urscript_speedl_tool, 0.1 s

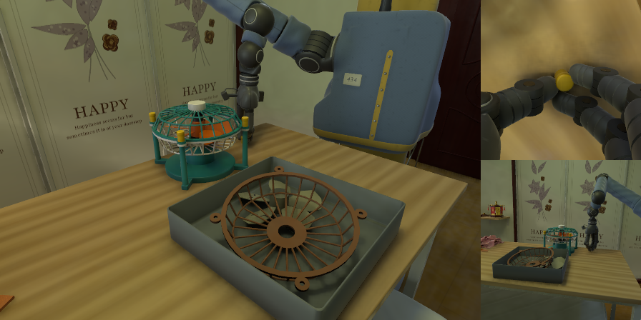R 16 356 947, -5 100 7, -13 -7 99, 1, tips 0 -14 175, 15 17 178, -15 2 174. Base. Camera 384, 0 43 90, 100 1 0

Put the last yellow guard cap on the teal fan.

speedl(in_tool([0.000, 0.000, 0.000, 0.00, 0.00, 0.00]), a=5)
rq_move(255)
set_thumb([0.000, 0.000, 0.000])
set_index([0.000, -0.023, -0.007])
set_middle([0.000, 0.000, 0.000])
set_base([0.000, 0.000, 0.00])
